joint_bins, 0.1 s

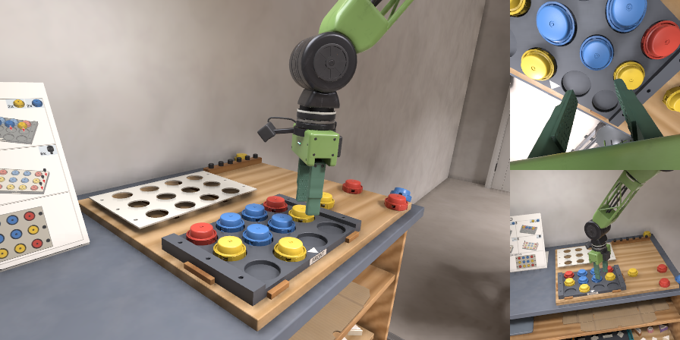R joints -14 59 82 0 38 1, 972 223 78, 0 0 -100, 22 -97 0, 54. Torso joints 783. Base. Camera 1021 793 301, 8 -96 -28, -99 -10 5

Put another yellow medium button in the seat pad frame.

132 126 135 128 124 124 131 128 128 128 128
